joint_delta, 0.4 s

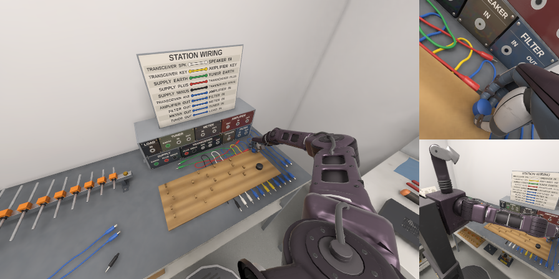R joints 69 70 -105 56 129 -23 -35, 493 -530 872, 0 0 -100, 100 -3 0, 18, tips 13 24 104, 20 55 106, 5 53 106, -8 34 53, -17 33 48. Torso joints 727. Base. Head -28 42. Camera 124 -43 1455, 65 -35 -67, -47 -88 0

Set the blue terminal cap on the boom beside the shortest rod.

R678550374598370474655485t501508498i499495499m500494498r500500497l500500497 B500500500 E501500
